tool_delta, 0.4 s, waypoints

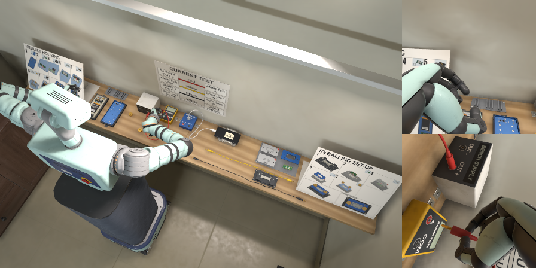R -208 1501 948, 66 59 48, -57 -2 82, 1, tips 14 28 90, 15 47 91, 5 38 52. L -645 1329 955, 67 72 15, 16 6 -99, 14, tips 14 -21 91, 14 -58 92, 5 -36 62. Base. Camera 1592, 1 88 47, 100 -1 0

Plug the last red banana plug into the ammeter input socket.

R508508516492495495499t501508496i501492496m500500500 L500500500500500500500t500500500i500499500m500500500 B500500500
